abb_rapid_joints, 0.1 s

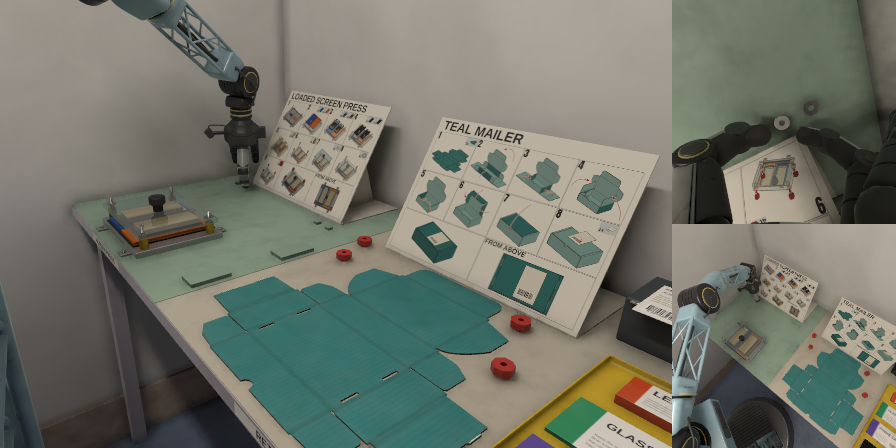R joints 29 84 -20 45 29 50 -39, 808 -530 30, 9 -1 -100, 98 -16 9, 28, tips 0 -27 158, 30 124 157, 0 24 160, -30 125 157. Torso joints 688. Base. Camera -603 -370 435, 89 -28 -37, -29 -96 1
MoveAbsJ [28.6,83.8,-20.1,44.8,29.0,50.3,-39.3], vmax, fine, tool0;
g_MoveTo 28.1;
Set_thumb [0.0,-27.0,157.7];
Set_index [30.3,124.5,156.8];
Set_middle [0.0,24.4,160.1];
Set_ring [-30.3,124.5,156.8];
Set_torso [687.6];
Set_base [0.0,0.0,0.0];

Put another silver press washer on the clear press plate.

MoveAbsJ [28.9,85.1,-19.9,43.5,28.9,50.1,-39.1], vmax, fine, tool0;
g_MoveTo 28.2;
Set_thumb [0.0,-26.7,157.6];
Set_index [30.3,123.7,157.6];
Set_middle [0.0,24.5,160.0];
Set_ring [-30.3,123.9,157.5];
Set_base [0.1,0.0,0.0];
